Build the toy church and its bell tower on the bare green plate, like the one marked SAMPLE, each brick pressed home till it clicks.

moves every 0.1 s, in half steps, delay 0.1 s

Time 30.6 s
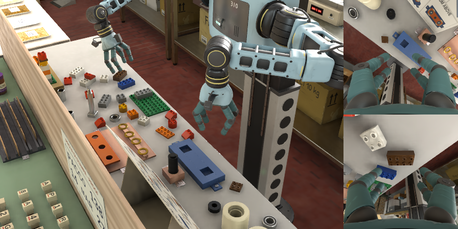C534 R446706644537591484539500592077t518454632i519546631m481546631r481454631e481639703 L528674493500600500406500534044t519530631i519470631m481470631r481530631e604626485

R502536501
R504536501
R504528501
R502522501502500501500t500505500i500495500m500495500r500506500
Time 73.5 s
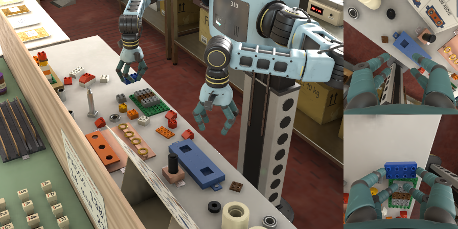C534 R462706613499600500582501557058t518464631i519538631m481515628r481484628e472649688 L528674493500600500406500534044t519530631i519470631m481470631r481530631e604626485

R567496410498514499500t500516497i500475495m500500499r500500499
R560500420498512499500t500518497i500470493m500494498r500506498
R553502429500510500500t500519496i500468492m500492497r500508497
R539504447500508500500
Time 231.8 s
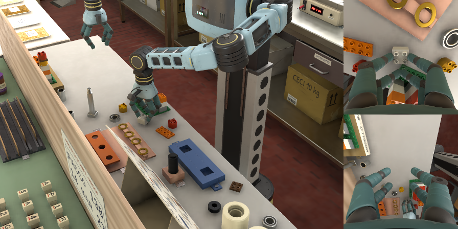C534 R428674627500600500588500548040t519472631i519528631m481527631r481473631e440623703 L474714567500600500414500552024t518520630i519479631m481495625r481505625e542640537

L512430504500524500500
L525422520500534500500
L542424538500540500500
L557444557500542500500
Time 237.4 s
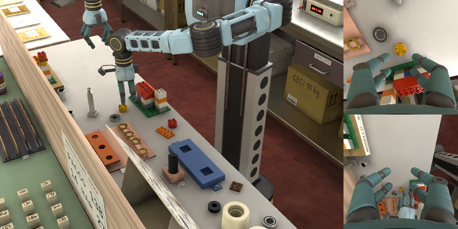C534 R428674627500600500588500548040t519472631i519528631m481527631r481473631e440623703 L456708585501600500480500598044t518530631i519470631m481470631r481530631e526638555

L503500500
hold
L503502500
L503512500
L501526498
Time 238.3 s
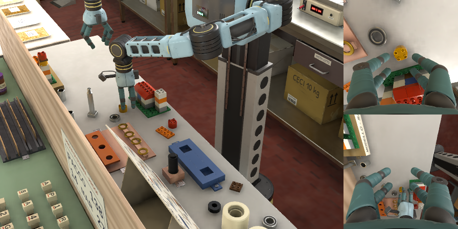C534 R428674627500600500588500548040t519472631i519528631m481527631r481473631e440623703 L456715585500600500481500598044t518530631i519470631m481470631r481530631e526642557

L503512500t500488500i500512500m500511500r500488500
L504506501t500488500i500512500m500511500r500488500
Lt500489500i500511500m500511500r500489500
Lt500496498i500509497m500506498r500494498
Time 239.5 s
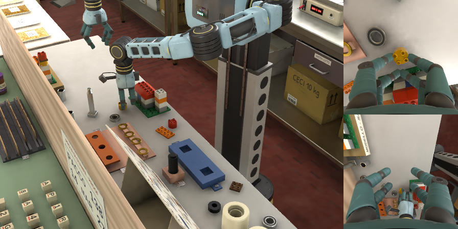C534 R428674627500600500588500548040t519472631i519528631m481527631r481473631e440623703 L456711584500600500481500598024t518520630i519479631m481494625r481504625e526639555

L536404500500502500500
L558412497501502498500
L584434497501502498500
L602456496
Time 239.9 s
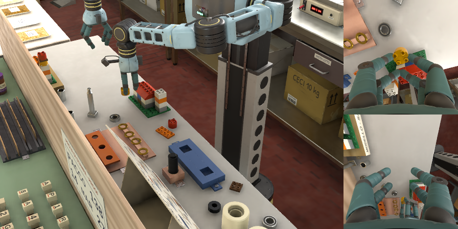C534 R428674628500600500588500548040t519472631i519528631m481527631r481473631e440623703 L461697584499600500482500598024t518520630i519479631m481494625r481504625e529632549

L612478496500502497500
L614490497
L604498497500502497500
L591502497
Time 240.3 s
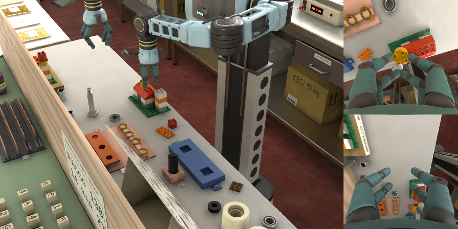C534 R428674627500600500588500548040t519472631i519528631m481527631r481473631e440623703 L480691584499600500483500599024t518520630i519479631m481494625r481504625e540628537

L571506497501502498500
L551508499
L530506501
hold
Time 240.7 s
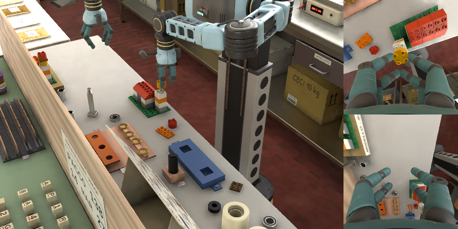C534 R428674627500600500588500548040t519472631i519528631m481527631r481473631e440623703 L493692583499600500484500599024t518520630i519479631m481494625r481504625e549628531

hold
hold
hold
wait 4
L494504498498500499500t501472488i500543473
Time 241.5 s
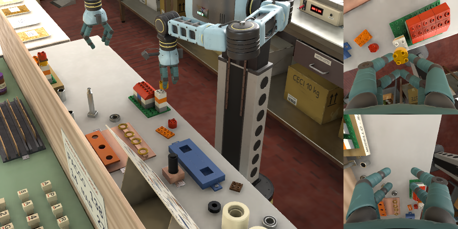C534 R428674627500600500588500548040t519472631i519528631m481527631r481473631e440623703 L495692584500600500484500599024t518520630i519479631m481494625r481504625e549628530

L487510497495500496500
L484512498
L488512499497500500500
L496508499
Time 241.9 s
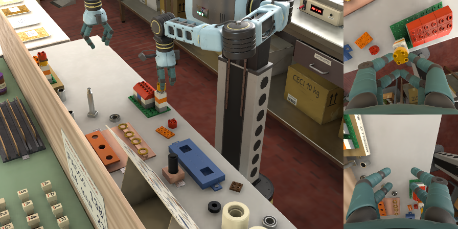C534 R428674627500600500588500548040t519472631i519528631m481527631r481473631e440623703 L492694583501600498484502599024t519520630i519479631m481494625r481504625e547629532

L500506500
L503506500
L503506500
L503508500
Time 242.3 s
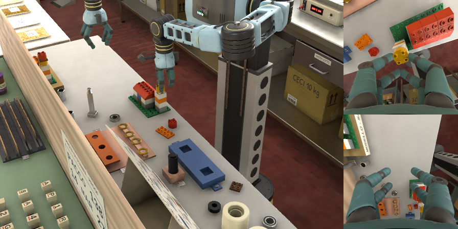C534 R428674627500600500588500548040t519472631i519528631m481527631r481473631e440623703 L492695583501600498484502599024t519520630i519479631m481494625r481504625e546630532

L503512500
L503516500
L502520501
L500518500
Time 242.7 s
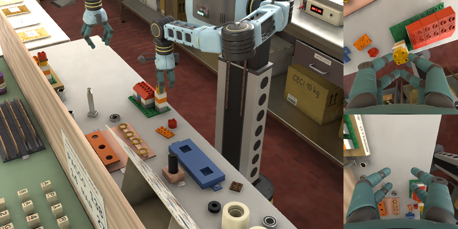C534 R428674628500600500588500548040t519472631i519528631m481527631r481473631e440623703 L492697583500600498484502599024t519520630i519479631m481494625r481504625e546630532

hold
L501516498t500472486i500542474
hold
hold
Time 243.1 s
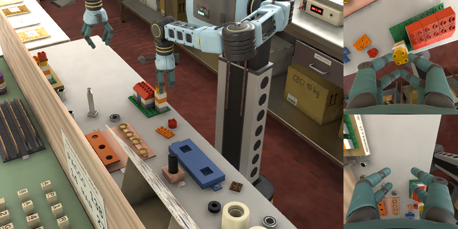C534 R428674628500600500588500548040t519472631i519528631m481527631r481473631e440623703 L491697583499600498484502599024t519519630i519479631m481494625r481504625e546630532

L503510500t500485495i500524490m500512493r500488493
L504504498t500501500i500501500m500499500r500499500
L504500498t500503500i500499500m500498500r500502500
L504498498t500504500i500497500m500497500r500504500
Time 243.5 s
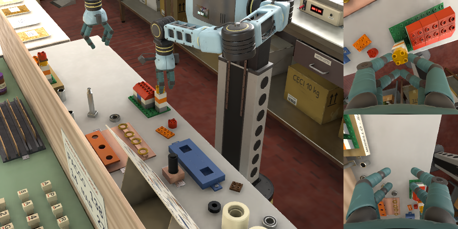C534 R428674627500600500588500548040t519472631i519528631m481527631r481473631e440623703 L491697583500600498484502599028t519522630i519477631m481492626r481505626e546630532

L503494500t500507501i500494500m500489502r500513502
L503488500t500508501i500494500m500486504r500516504
L504472498t500505501i500497500m500486504r500516504
L507458491501500498500t500500501i500501500m500490503r500511503
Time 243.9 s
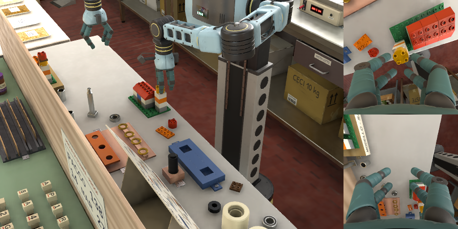C534 R428674628500600500588500548040t519472631i519528631m481527631r481473631e440623703 L491695583500600498484502599041t519529631i519472631m481480629r481520629e546629532

L518452464502504494500i500501500m500494502
L532458433503508487500t500498500m500496501r500504501
L540476410504510485500
L543502402502510484500
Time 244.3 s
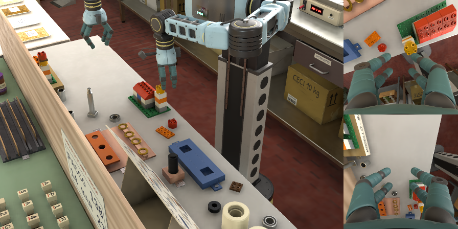C534 R428674628500600500588500548040t519472631i519528631m481527631r481473631e440623703 L495688575505600499487502599039t519527631i519472631m481474631r481526631e551627529

L539536414502510484500
L530566432502510484500
L520580458502508484500e504528498
L511580476500508487500
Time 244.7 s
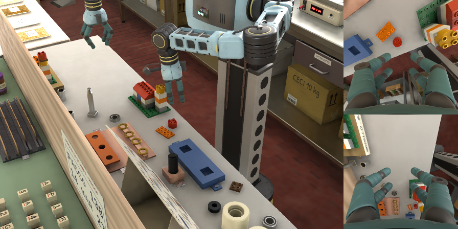C534 R428674627500600500588500548040t519472631i519528631m481527631r481473631e440623703 L502697560516599501494500600038t519527631i519472631m481473631r481527631e560630525

L505564491500506490500
L502546497499504494500
L503526500
hold
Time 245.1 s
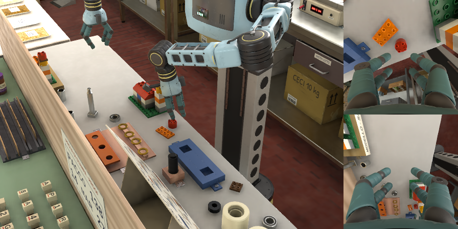C534 R428674627500600500588500548040t519472631i519528631m481527631r481473631e440623703 L502707558521598501497500600038t519527631i519472631m481473631r481527631e558634526

hold
hold
L502512501
L500526503
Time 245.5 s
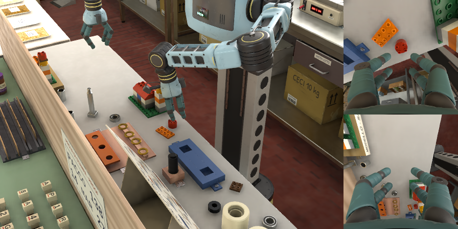C534 R428674627500600500588500548040t519472631i519528631m481527631r481473631e440623703 L502707558521598500497500600038t519527631i519472631m481473631r481527631e558634526

L500536503
L502536501
L503530500
L503522500t500494500i500506500m500505500r500495500
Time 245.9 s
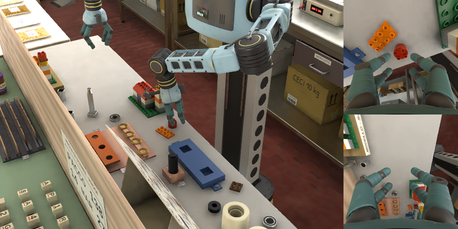C534 R428674627500600500588500548040t519472631i519528631m481527631r481473631e440623703 L502713558521598500497500600038t519527631i519472631m481473631r481527631e557637527

L503514500t500488500i500512500m500511500r500489500
L503508500t500488500i500512500m500512500r500489500
Lt500496498i500507497m500506498r500494498
Lt500486493i500524489m500519491r500481491
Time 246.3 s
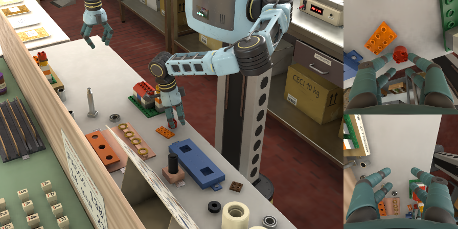C534 R428674628500600500588500548040t519472631i519528631m481527631r481473631e440623703 L502716559521598500497500600027t519520632i519477632m481483631r481517631e556639527

Lt500477488i500538478m500530481r500469481
L503500500t500474487i500541475m500530480r500470480
L503496500t500471487i500542475m500523485r500477485
L503490500
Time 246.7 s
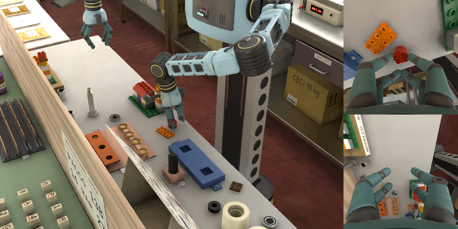C534 R428674627500600500588500548040t519472631i519528631m481527631r481473631e440623703 L502716558521598500497500600025t519520630i519479630m481495625r481505625e556639527

L503472500502502501500
L505454494502504501500m500523485
L519438472500510500500
L537436445500518500500
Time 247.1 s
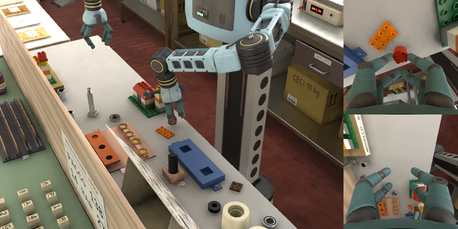C534 R428674627500600500588500548040t519472631i519528631m481527631r481473631e440623703 L502710558520598501499500600024t519519630i519479631m481495625r481505625e558637526

L550450420500522500500
L559470404500524500500
L564486398500526497500
L566494396500526497500
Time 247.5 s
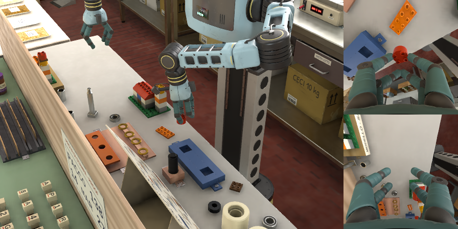C534 R428674627500600500588500548040t519472631i519528631m481527631r481473631e440623703 L512702541520598497515500599024t519519630i519479631m481495625r481505625e573631521

L564498398498526499500e577488492
L564498398500526500500e572488495
L564500398500526500500
L564500398498524499500
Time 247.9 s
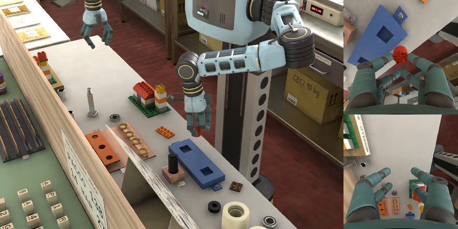C534 R428674627500600500588500548040t519472631i519528631m481527631r481473631e440623703 L523702524519598495529499596024t519519630i519479631m481495625r481505625e584629520

L564500398498524499500
L563500397498526499500
L563500397498526499500
L563500397497526500500
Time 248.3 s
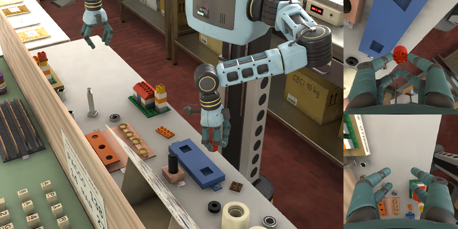C534 R428674627500600500588500548040t519472631i519528631m481527631r481473631e440623703 L536702502519598491546499589024t519519630i519479631m481495625r481505625e598629522

L563504400497526500500
L562510401497526500500
L554520411500524500500
L545530426500520500500
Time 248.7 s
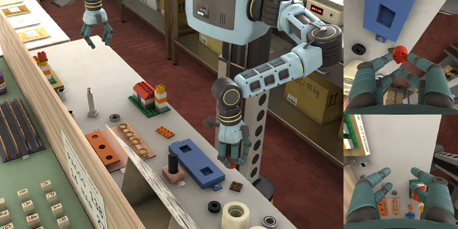C534 R428674627500600500588500548040t519472631i519528631m481527631r481473631e440623703 L547704484517598489559499580024t519519630i519479631m481495625r481505625e604630523

L528536451498514499500
L514536475497510500500
L506524492497506500500
hold
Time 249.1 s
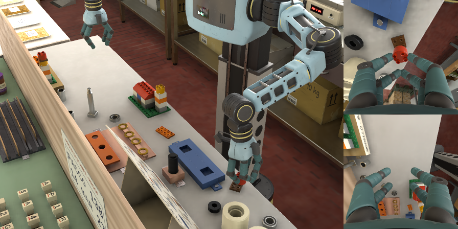C534 R428674627500600500588500548040t519472631i519528631m481527631r481473631e440623703 L551710477516598487565499576024t519519630i519479631m481495625r481505625e604632523

L500502503
hold
hold
hold
hold
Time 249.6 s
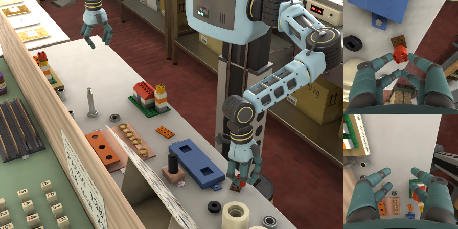C534 R428674627500600500588500548040t519472631i519528631m481527631r481473631e440623703 L550710477516598487565500576024t519519630i519479631m481495625r481505625e604632523

hold
L500498503t500473487i500543474
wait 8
L492504504500512500500e494492498
L485510506502524501500
L485512506502522501500
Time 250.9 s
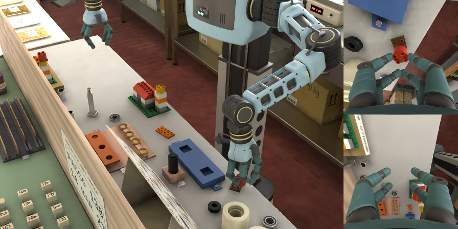C534 R428674627500600500588500548040t519472631i519528631m481527631r481473631e440623703 L549711478515598486568500573024t519519630i519479631m481495625r481505625e603631523

L491510505
L496508505
L500506503
L502506501
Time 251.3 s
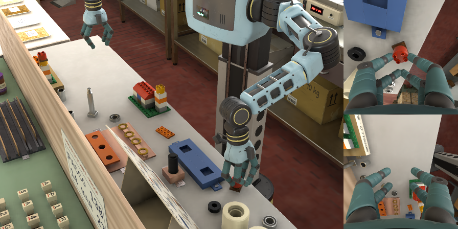C534 R428674627500600500588500548040t519472631i519528631m481527631r481473631e440623703 L547713478514598486574500568024t519519630i519479631m481495625r481505625e602632523

L502506501
L500508503
L500512503
L502518501
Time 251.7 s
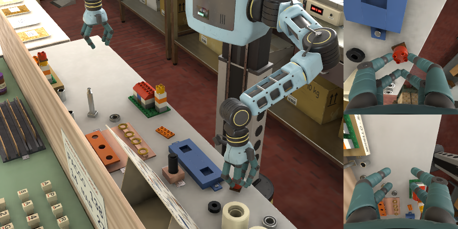C534 R428674627500600500588500548040t519472631i519528631m481527631r481473631e440623703 L547714478513598486574500568024t519519630i519479631m481495625r481505625e602632523

L502522501
L502520501
L502518501
L502518501
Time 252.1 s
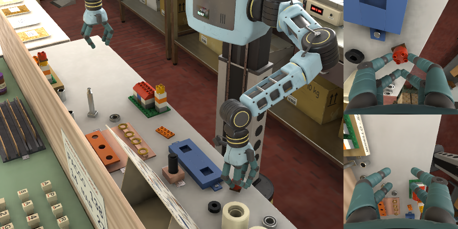C534 R428674628500600500588500548040t519472631i519528631m481527631r481473631e440623703 L547715479513598486573500568024t518519630i519479631m481495625r481505625e601633523

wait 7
L502510501
L503502500
L503496500
L502488501498500499500
